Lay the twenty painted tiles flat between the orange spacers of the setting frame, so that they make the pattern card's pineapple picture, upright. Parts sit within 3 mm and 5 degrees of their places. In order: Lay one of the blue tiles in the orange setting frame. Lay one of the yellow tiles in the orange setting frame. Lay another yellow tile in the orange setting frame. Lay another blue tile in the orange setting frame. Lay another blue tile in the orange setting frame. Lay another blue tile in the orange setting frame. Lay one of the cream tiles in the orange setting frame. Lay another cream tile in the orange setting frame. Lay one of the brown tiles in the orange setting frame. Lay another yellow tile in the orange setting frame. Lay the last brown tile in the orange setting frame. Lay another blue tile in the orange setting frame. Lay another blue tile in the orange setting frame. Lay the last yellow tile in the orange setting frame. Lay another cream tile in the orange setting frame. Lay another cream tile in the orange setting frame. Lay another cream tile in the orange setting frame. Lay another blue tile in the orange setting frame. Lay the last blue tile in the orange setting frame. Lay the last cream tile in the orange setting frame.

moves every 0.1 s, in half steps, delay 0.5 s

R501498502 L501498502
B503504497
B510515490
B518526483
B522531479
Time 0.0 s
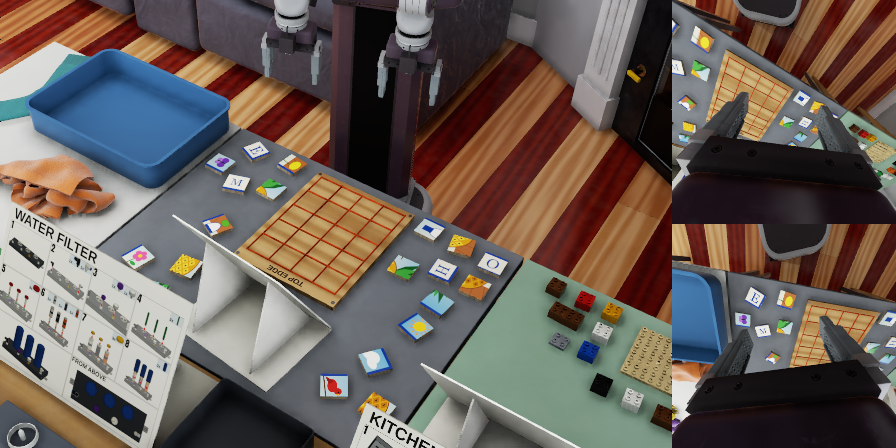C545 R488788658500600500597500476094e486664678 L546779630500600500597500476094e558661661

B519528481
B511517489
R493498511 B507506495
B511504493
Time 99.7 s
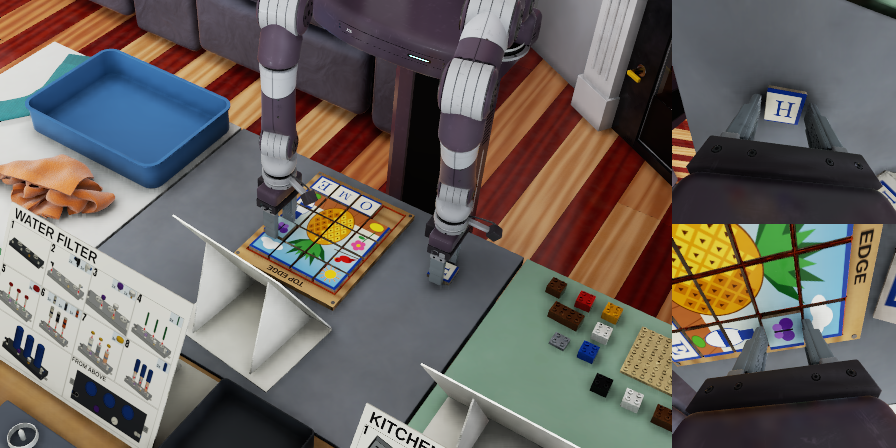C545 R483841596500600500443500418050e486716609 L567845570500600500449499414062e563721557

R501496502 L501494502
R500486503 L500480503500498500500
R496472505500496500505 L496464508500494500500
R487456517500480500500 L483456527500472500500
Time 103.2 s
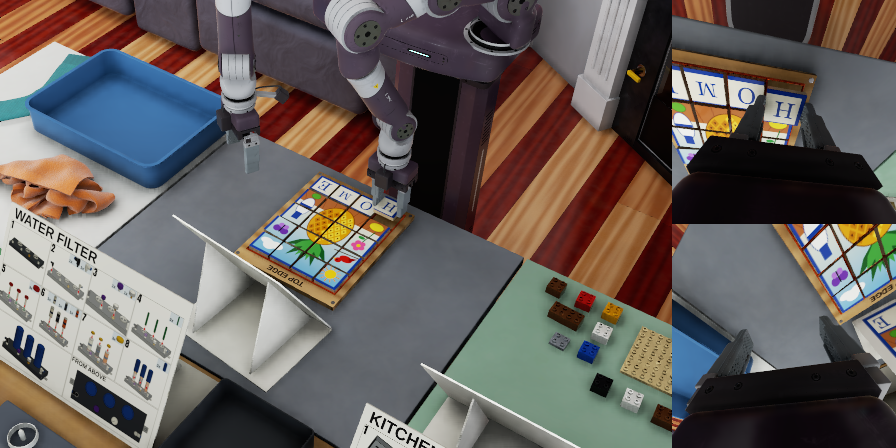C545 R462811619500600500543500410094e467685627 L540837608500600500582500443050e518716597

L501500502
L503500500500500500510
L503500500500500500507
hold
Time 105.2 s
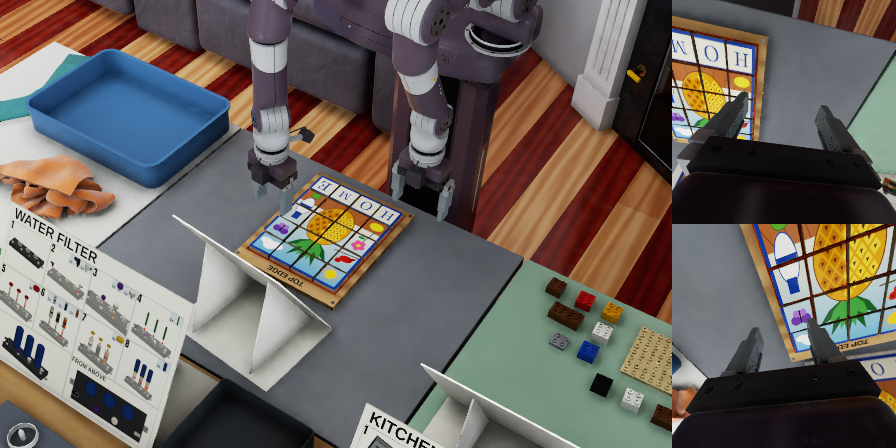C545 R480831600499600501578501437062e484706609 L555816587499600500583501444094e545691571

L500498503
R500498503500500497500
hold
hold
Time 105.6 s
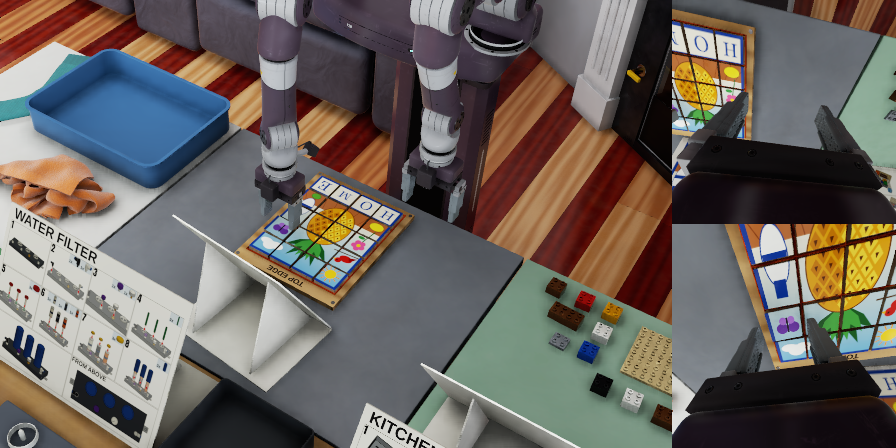C545 R483836596498600500583502444062e486711607 L558812582500600500583500444094e550687569

L498498501
L497498502
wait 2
R501498504500500500500
hold
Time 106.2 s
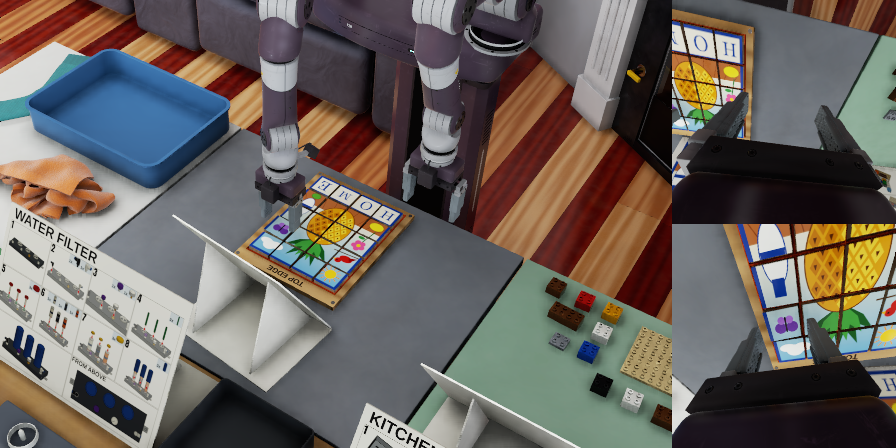C545 R482836596498600500582502443062e486711607 L558811582500600500583500444094e550687569

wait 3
R500510503
R500520503498498501500
R501520504
R500514503
R501508504
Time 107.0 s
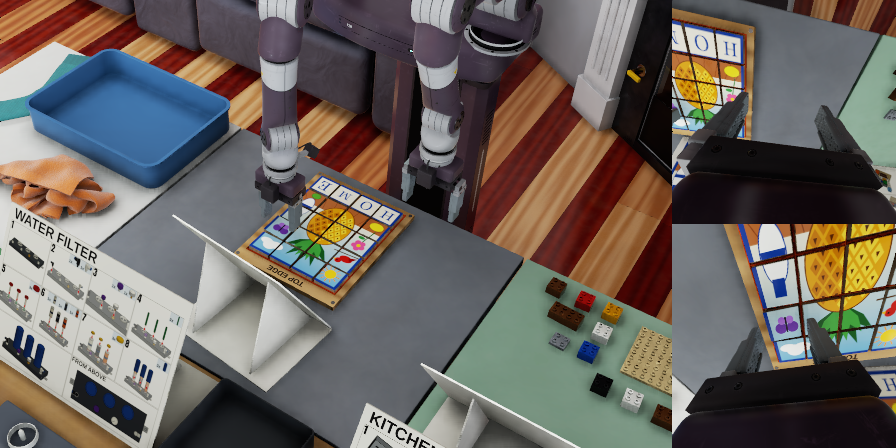C545 R482836596498600500582502443062e486711607 L558811582500600500583500444094e550687569

R502504503
R501500502
R500498503498500501489
hold
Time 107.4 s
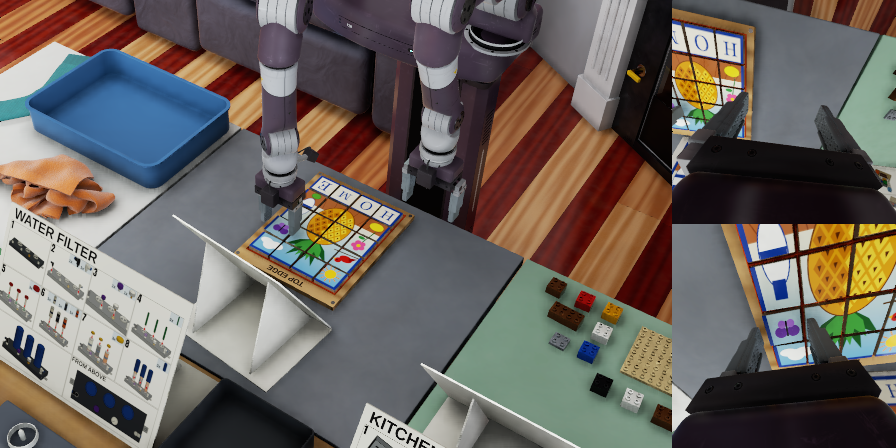C545 R482840596498600500583501444062e486714607 L558811582500600500583500444094e550687569

hold
hold
R502496503500500500506
R502486506
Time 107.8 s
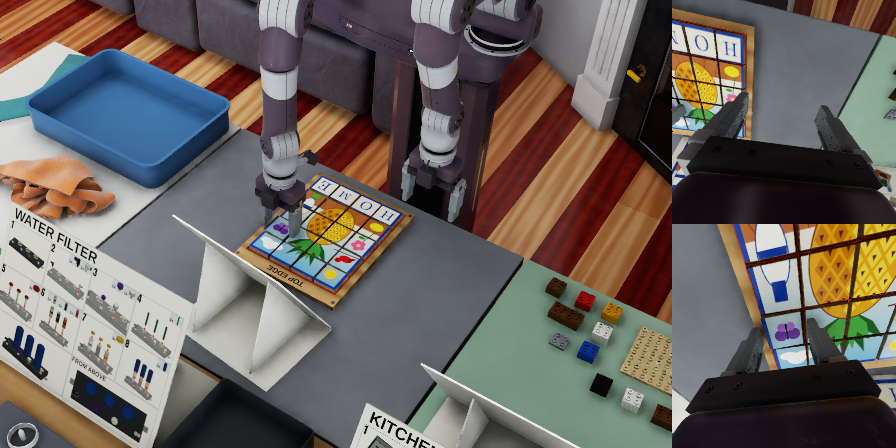C545 R482841596498600500583502444059e486716608 L558811582500600500583500444094e550687569

R495470511498500501505
R479446530
R461424552500500500500
R445412571
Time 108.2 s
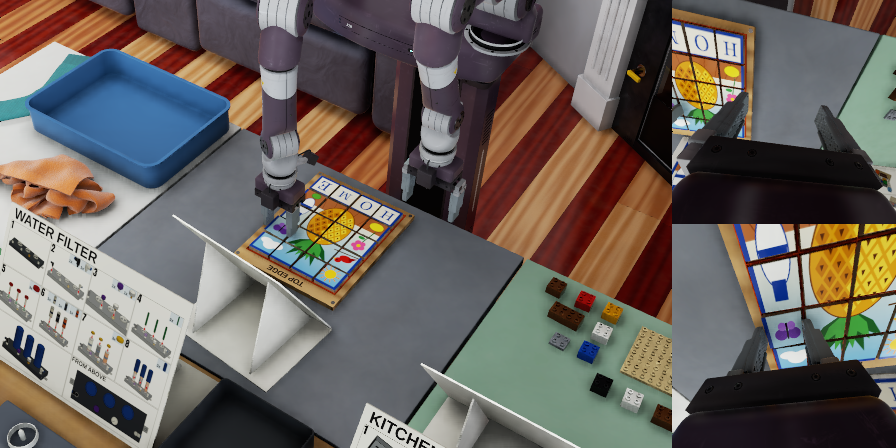C545 R482841596498600500583501444057e486715608 L558811582500600500583500444094e550687569

R437412580502502499532
R442424576
R451440565
R467462543
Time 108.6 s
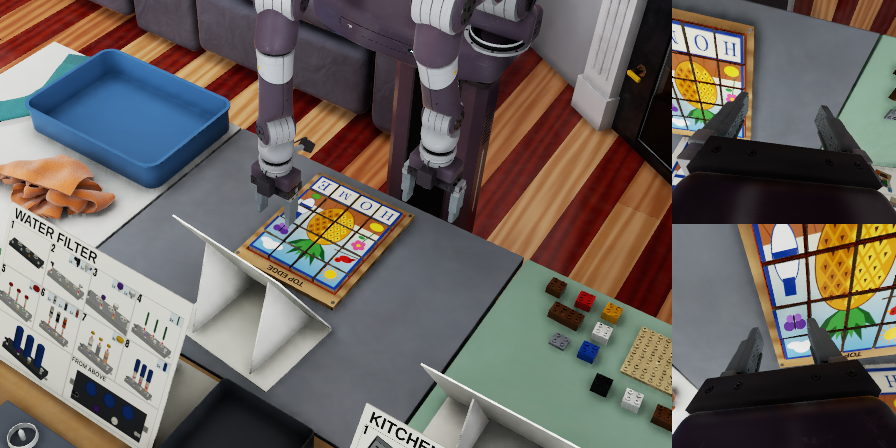C545 R477830601498600499583501444062e482705613 L558811582500600500583500444094e550687569

R485480523
R495492511501500502500
hold
R501498502
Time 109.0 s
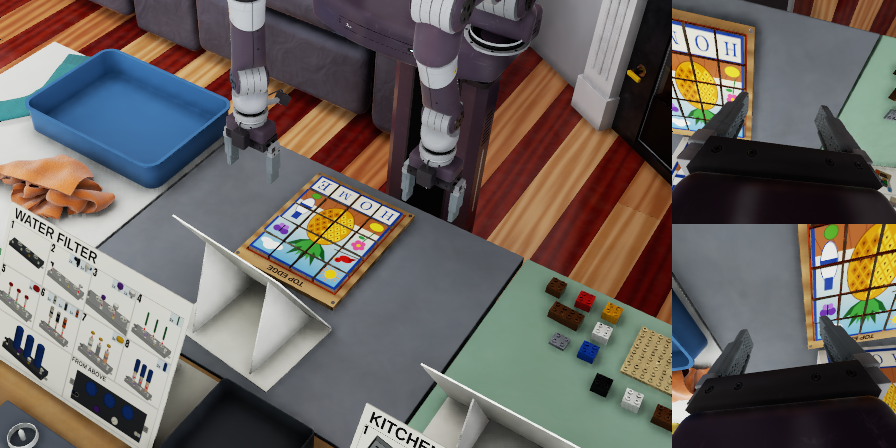C545 R464814617498600499583501444094e471688627 L557811582500600500583500444094e550687569

hold
hold
hold
hold
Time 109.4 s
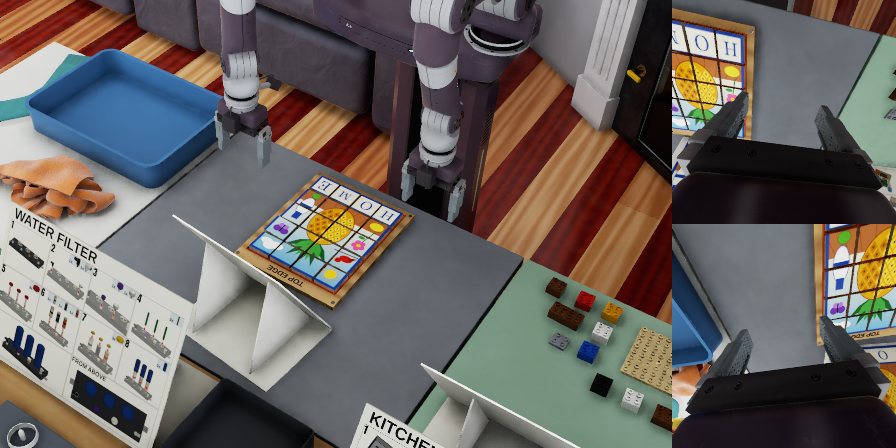C545 R462811620498600499583501444094e470686629 L557811582500600500583500444094e550687569

R500498503
hold
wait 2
R507502493500500500468
R519506482
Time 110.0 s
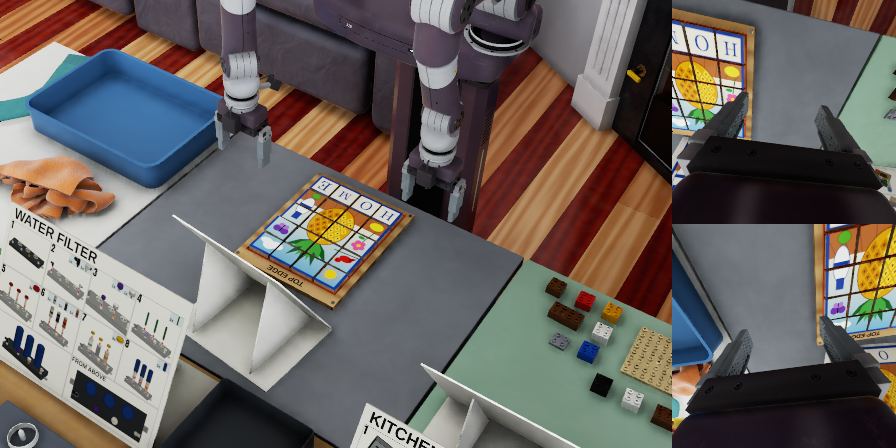C545 R462811620498600499583502444094e470685629 L557811582500600500583500444094e550687569

R535522463502500499500
R549538445
R552552443
R549558448499500498500
R542558452
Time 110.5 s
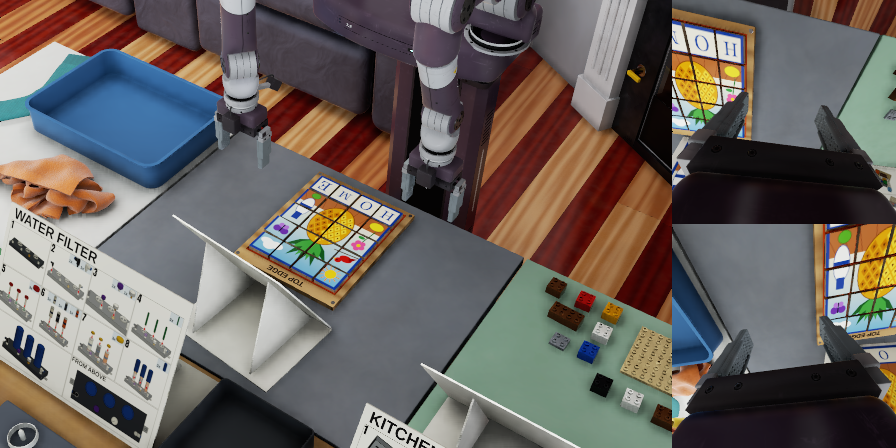C545 R462811619498600499583501444094e470686628 L557811582500600500583500444094e550687569

R535554460
R529550465
R523542471
R516530478
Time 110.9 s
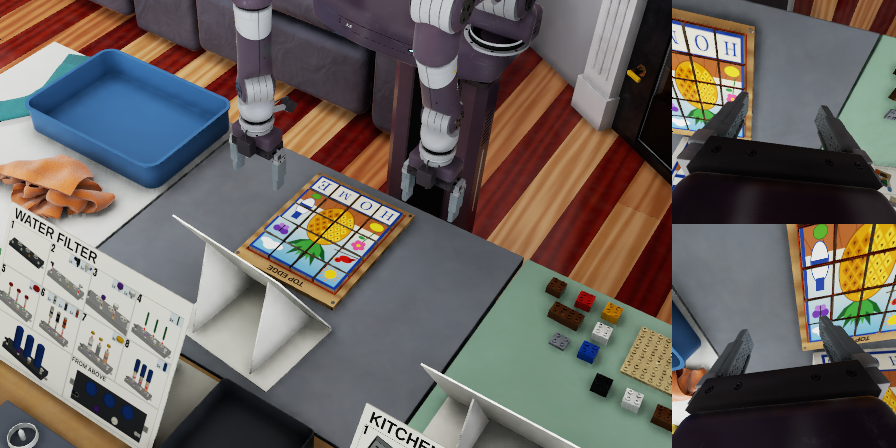C545 R473821607498600501582502443065e479697615 L557811582500600500583500444094e550687569

R508516487
R502506496
hold
hold
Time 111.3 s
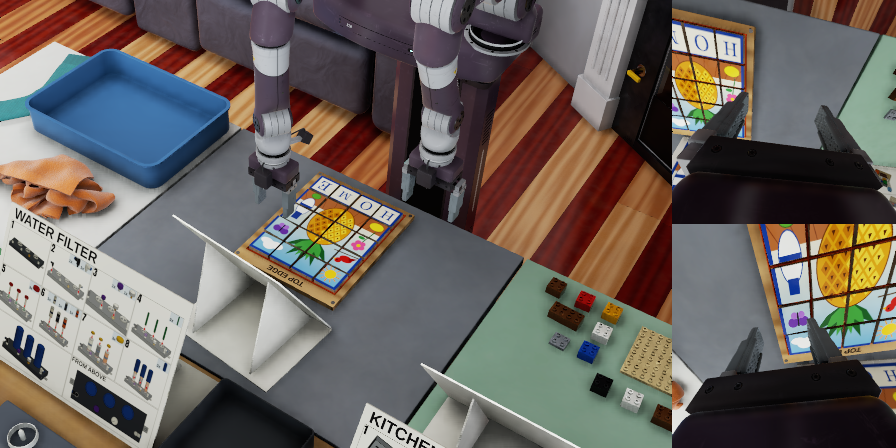C545 R480833599498600501582502443062e485708608 L557811582500600500583500444094e550687569

hold
R500498503500500500500
hold
hold
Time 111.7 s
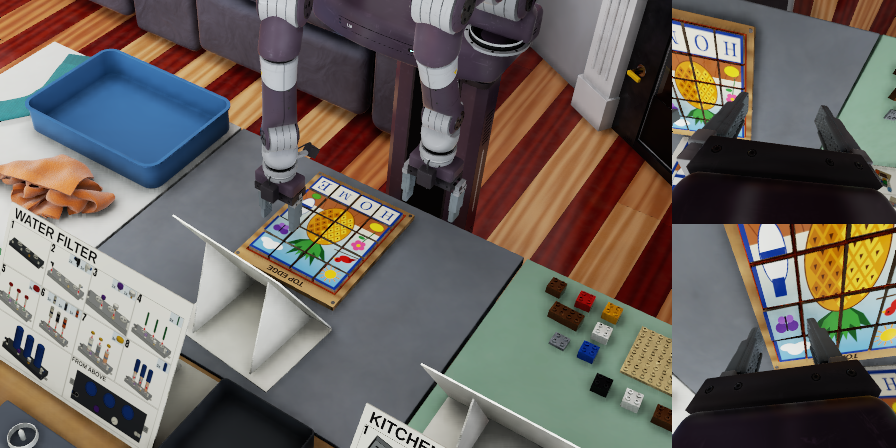C545 R482836596498600500582501443062e486711607 L558811582500600500583500444094e550687569

hold
hold
R502510503
R502522506498500501500
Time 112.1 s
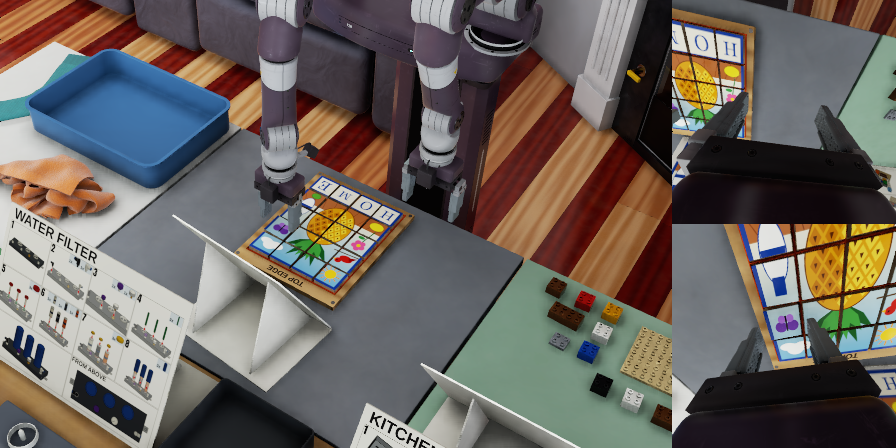C545 R482836596498600500582501443062e486711607 L558811582500600500583500444094e550687569

R502522506
R502516506498498501500
R502508503
R501502502
hold
R500498503498500501489
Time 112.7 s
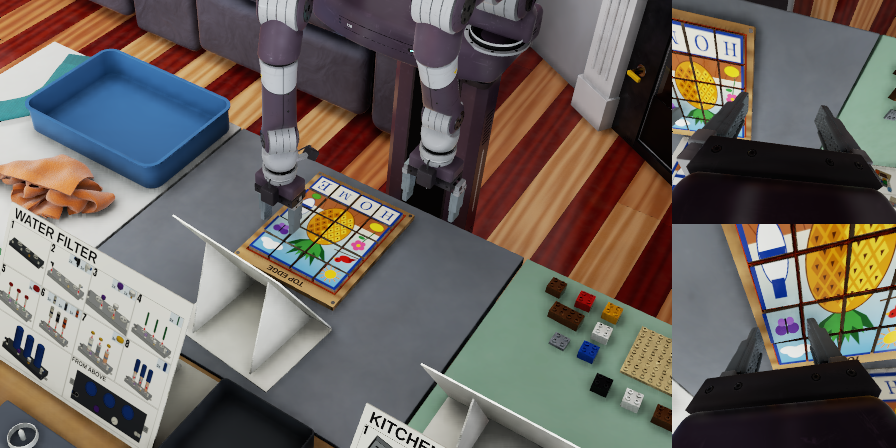C545 R482839596498600500582501443062e486713607 L558811582500600500583500444094e550687569

hold
hold
hold
R501496504498500501506
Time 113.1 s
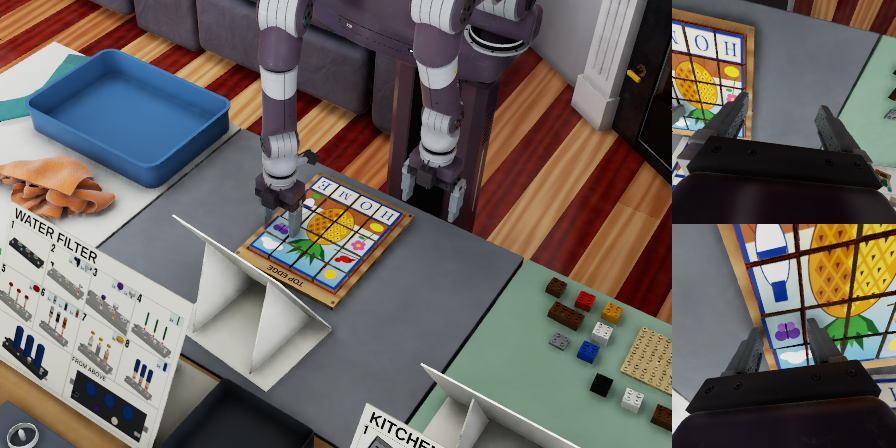C545 R482841596498600500583501444062e486716607 L558811582500600500583500444094e550687569

R502486506
R497472510500500500505
R479446530
R460424554
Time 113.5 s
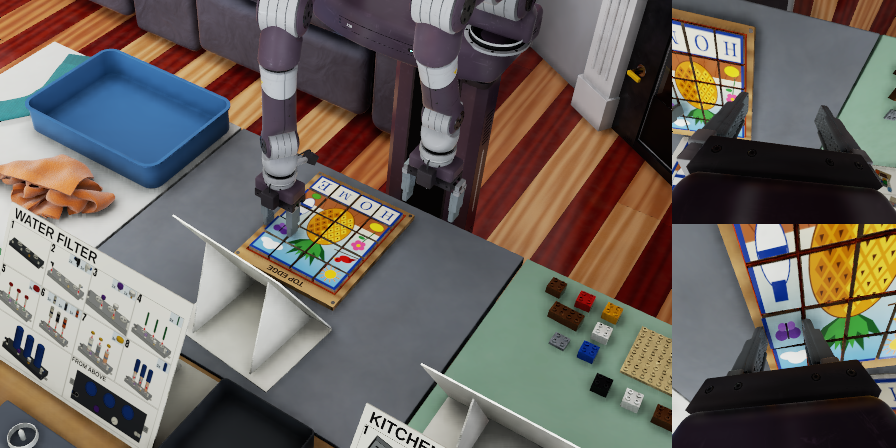C545 R482841596498600500583501444051e486716607 L558811582500600500583500444094e550687569

R445412571
R438412582501502502532
R443424575
R452440564
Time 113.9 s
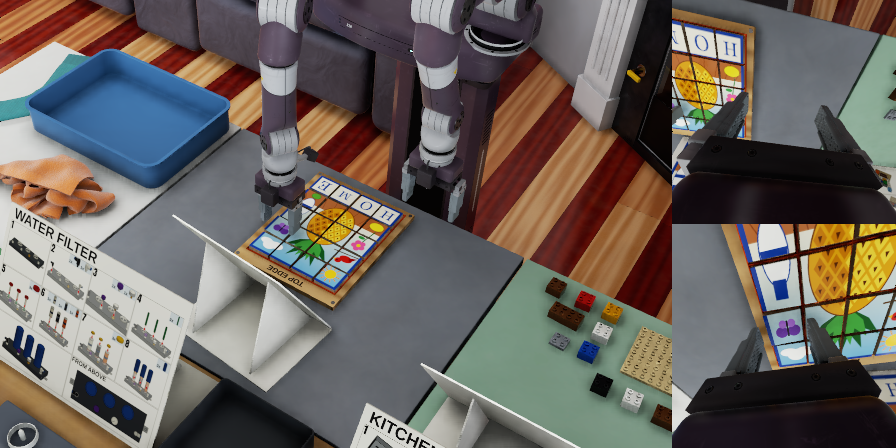C545 R482838597498600499583501444062e486713608 L558811582500600500583500444094e550687569

R467460543
R484480522
R494492509
R501498504500500500500
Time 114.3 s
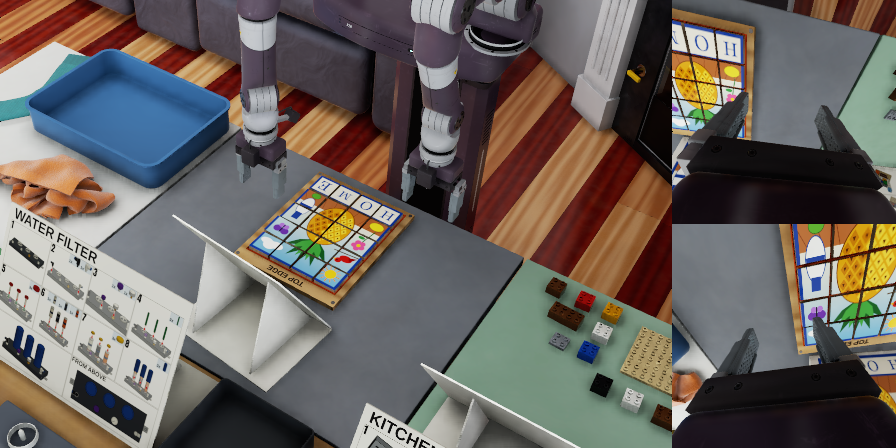C545 R470820610498600499583501444092e476695621 L558811582500600500583500444094e550687569

hold
hold
R508500494500500500468
R519506482
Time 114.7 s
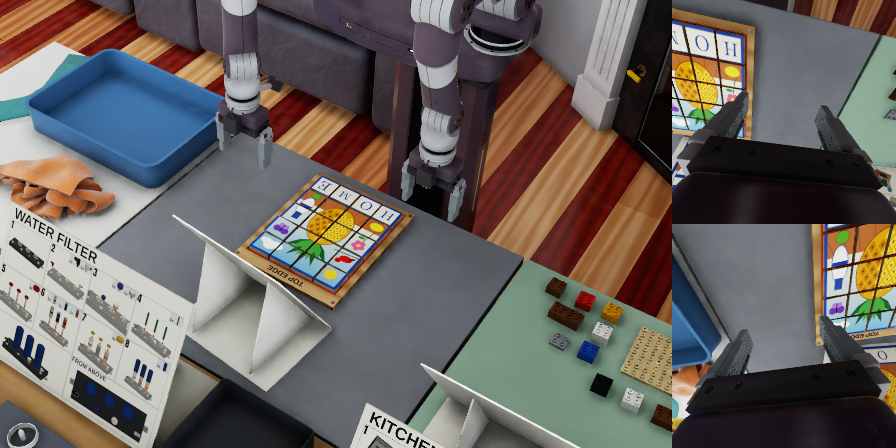C545 R463811619498600499582501443094e470686629 L557811582500600500583500444094e550687569

R535524463
R550542447
R555560436500500500500
R557574435
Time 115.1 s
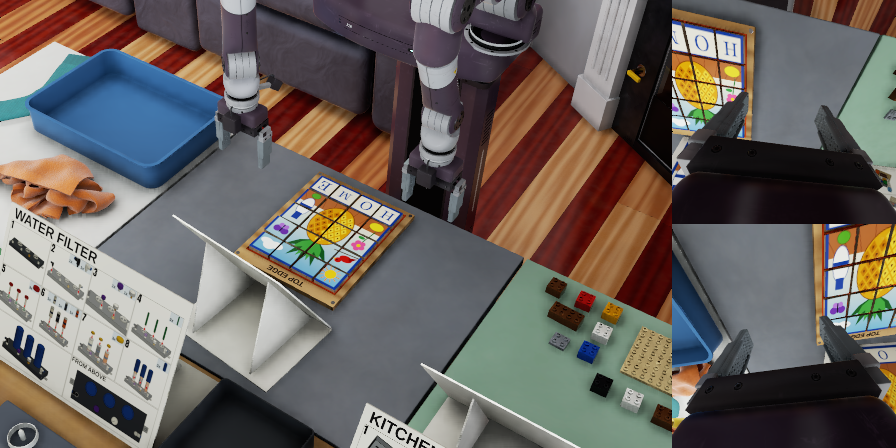C545 R463811619498600499582501443091e470686628 L557811582500600500583500444094e550687569

R550578442
R543572450
R525548467
R513524483
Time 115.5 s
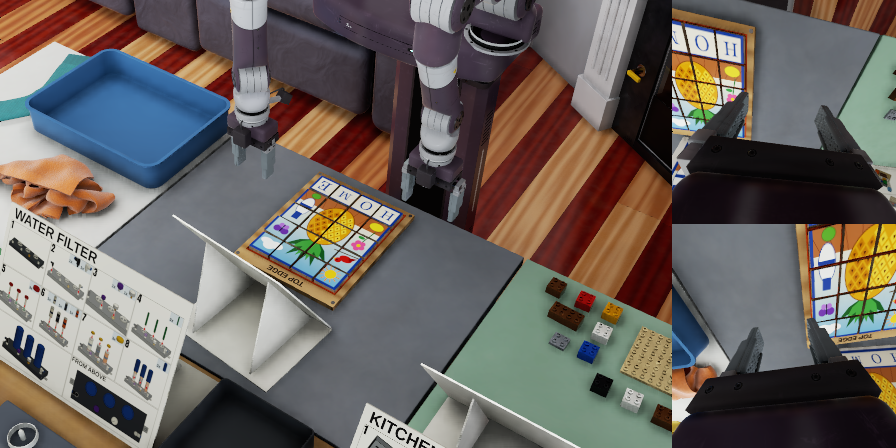C545 R471818610498600500582502443062e478695618 L557811582500600500583500444094e550687569

R505508494
hold
hold
hold
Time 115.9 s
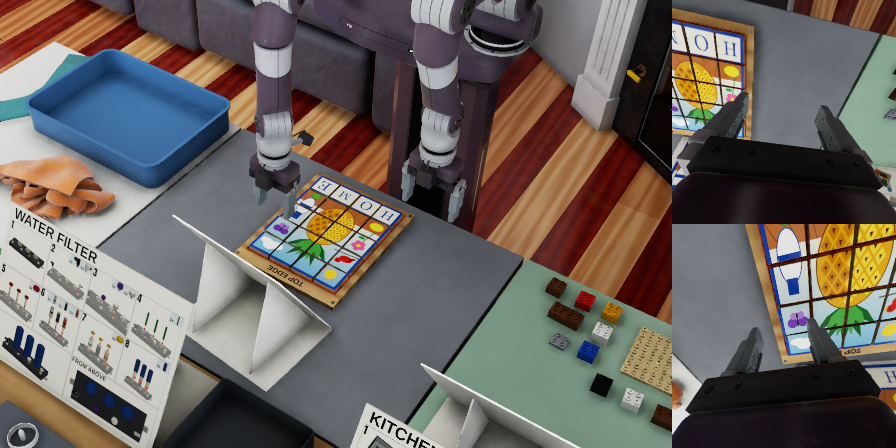C545 R481834598498600500582502443062e486709608 L558811582500600500583500444094e550687569

hold
hold
hold
hold
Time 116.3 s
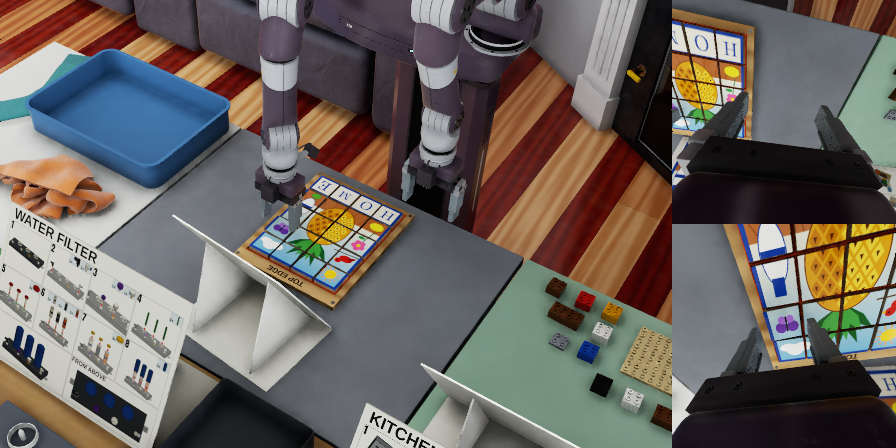C545 R482836596498600499582501443062e486711608 L558811582500600500583500444094e550687569

R502510503
R504520505
R502520506499498498500
R501514504
R501508502
hold
R501500502
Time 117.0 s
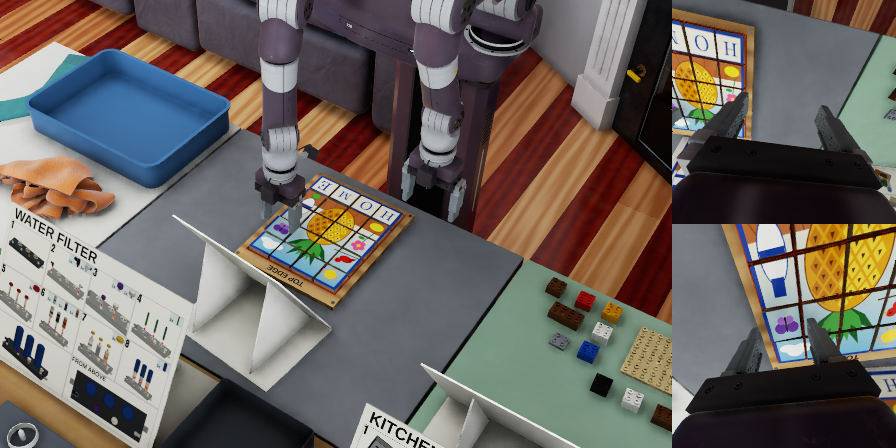C545 R482839596498600500582501443062e486713608 L558811582500600500583500444094e550687569

R500500503500500500489
hold
hold
hold
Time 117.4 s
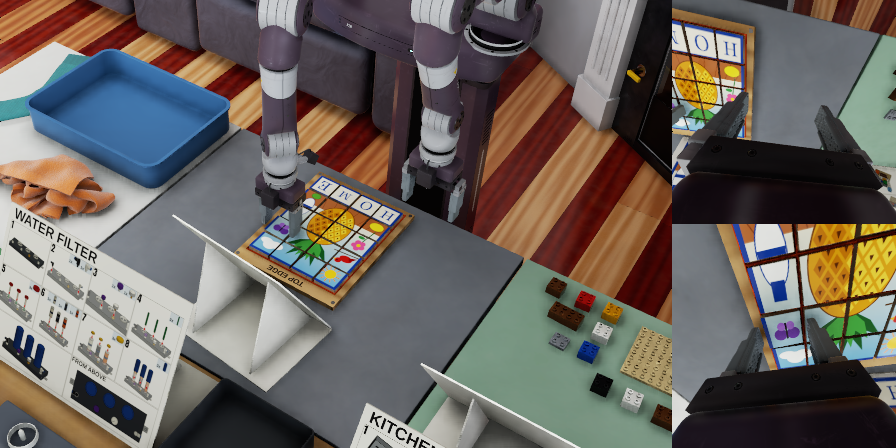C545 R482841596499600499583500444062e486715608 L558811582500600500583500444094e550687569

R502496503500500500506
R501486504
R496470508500500500506
R481450526
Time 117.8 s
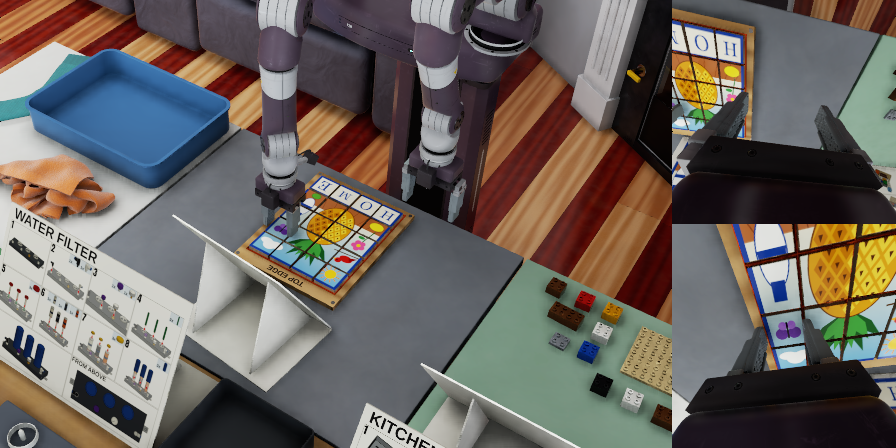C545 R482841596499600499583501444051e486716607 L558811582500600500583500444094e550687569

R466434545
R451422565500500500500
R438416579500502500532
R440422580
R447434570
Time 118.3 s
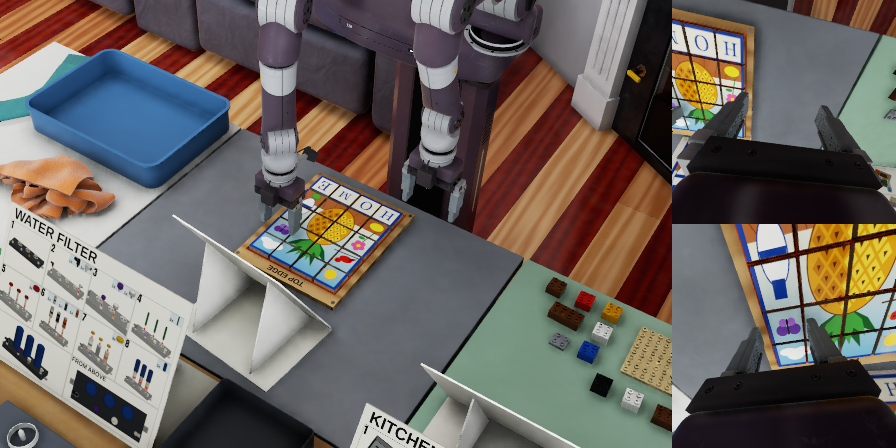C545 R481837597499600499583500444062e484709609 L558811582500600500583500444094e550687569

R463456548
R478476528
R491490511
R498496504
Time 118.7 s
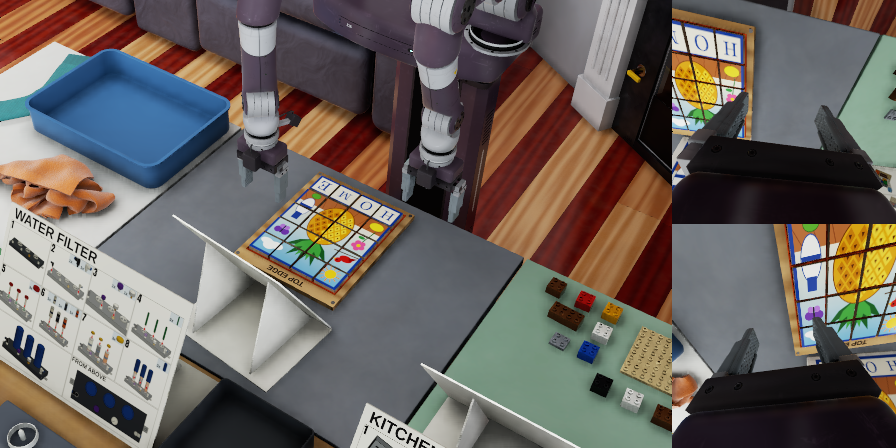C545 R469820610500600498583499444094e473692622 L558811582500600500583500444094e550687569

hold
hold
hold
hold
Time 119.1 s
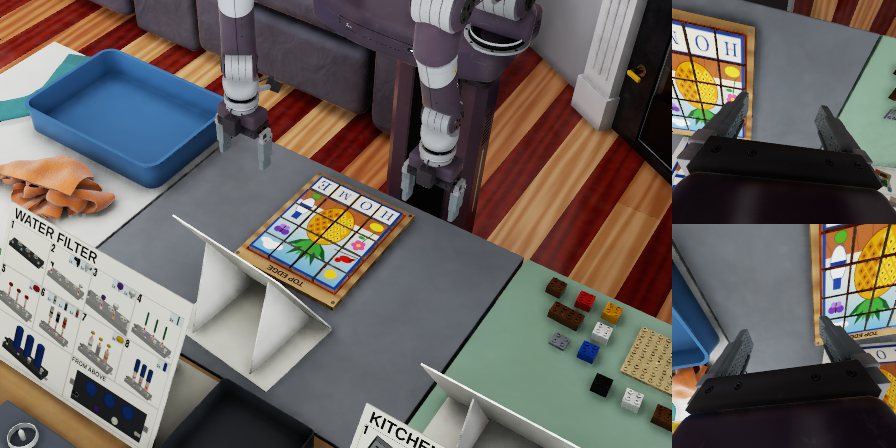C545 R462812619500600499583500444094e468685628 L557811582500600500583500444094e550687569

hold
hold
hold
hold
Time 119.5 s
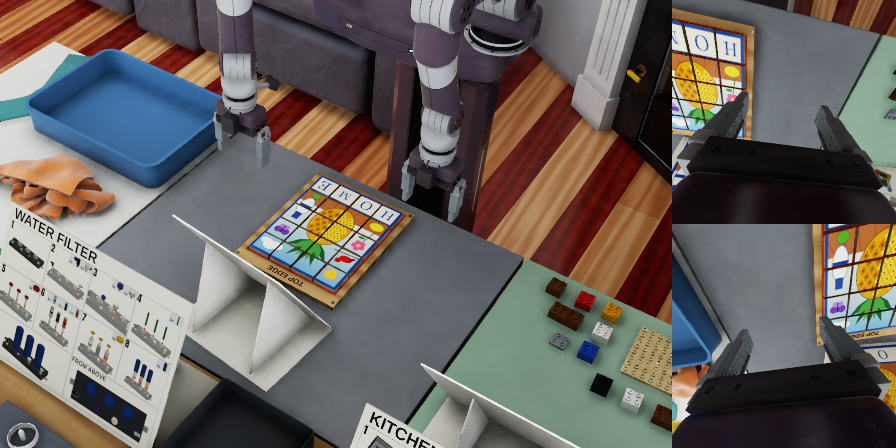C545 R462811619500600499582500443094e468685628 L557811582500600500583500444094e550687569

hold
hold
hold
hold
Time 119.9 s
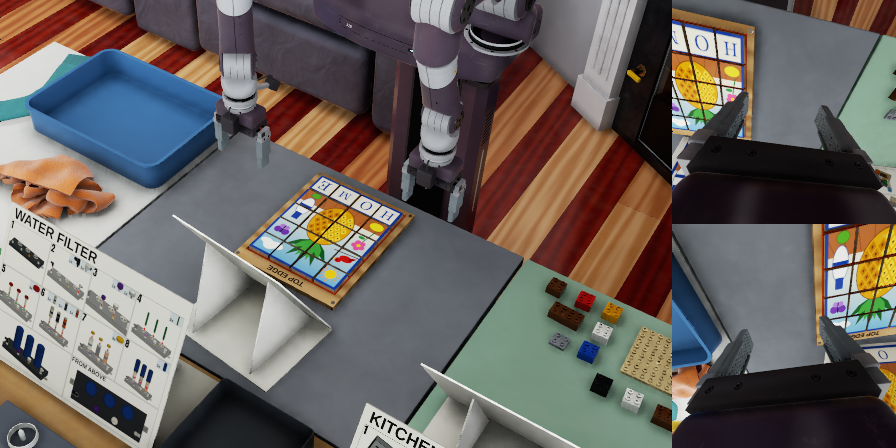C545 R462811619500600499582500443094e468685628 L557811582500600500583500444094e550687569

done
